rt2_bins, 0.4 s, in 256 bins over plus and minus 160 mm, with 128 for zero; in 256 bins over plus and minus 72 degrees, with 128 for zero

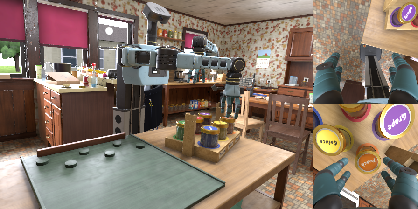R 575 -68 135, 0 0 -100, -52 85 0, 76, tips 18 -46 131, 19 46 131, -19 46 131, -19 -46 131. L 320 103 258, 0 0 -100, 0 -100 0, 112, tips 19 66 131, 19 -66 131, -19 -66 131, -19 66 131. Base. Camera 835 -1031 340, -56 81 -19, 81 58 5

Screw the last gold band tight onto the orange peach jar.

0 128 128 128 128 128 208 83 128 128 128 128 128 128 128 128 128 128 128 128 128 128 128 128 128 128 0 128 128 128 128 128 128 128 128 128 128 128 128 128 128 128
